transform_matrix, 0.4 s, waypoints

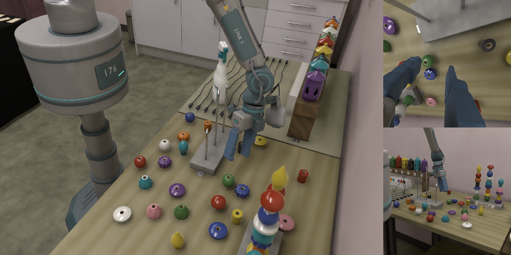R 670 -11 89, 1 -20 -98, 50 85 -17, 55. Base. Camera 829 -688 731, -36 69 -62, 89 46 0
matrix: -0.868 0.497 0.006 0.670 0.486 0.850 -0.205 -0.011 -0.107 -0.175 -0.979 0.089; gripper: 0.055
base: 0.000 0.000 0.000

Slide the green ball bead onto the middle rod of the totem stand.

matrix: -0.991 0.134 0.001 0.657 0.134 0.991 -0.002 -0.052 -0.001 -0.002 -1.000 0.076
